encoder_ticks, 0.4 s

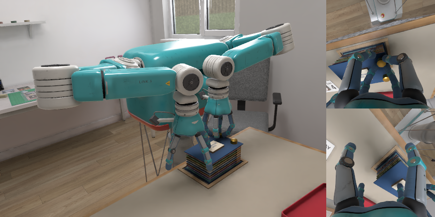R joints 80 78 -70 130 97 -85 -20, 356 -270 949, 1 0 -100, 1 100 0, 126, tips 0 -73 123, 72 0 123, 0 74 123, -72 0 123. L joints 108 8 -81 87 -77 80 -140, 324 -113 946, 0 0 -100, -52 86 0, 15, tips 0 14 120, 23 0 124, 0 -15 120, -17 0 121. Torso joints 402. Base. Camera 780 -653 1308, -76 55 -36, 61 79 -8
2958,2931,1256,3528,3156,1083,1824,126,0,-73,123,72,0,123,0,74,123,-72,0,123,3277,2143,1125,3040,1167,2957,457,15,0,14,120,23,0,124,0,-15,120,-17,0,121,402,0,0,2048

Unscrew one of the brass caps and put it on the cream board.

2960,2922,1251,3522,3154,1074,1821,119,0,-73,123,72,0,123,0,70,125,-72,0,123,3316,2148,1085,3033,1210,2915,1020,3,0,6,115,-2,0,110,0,2,111,1,0,111,402,0,0,2048
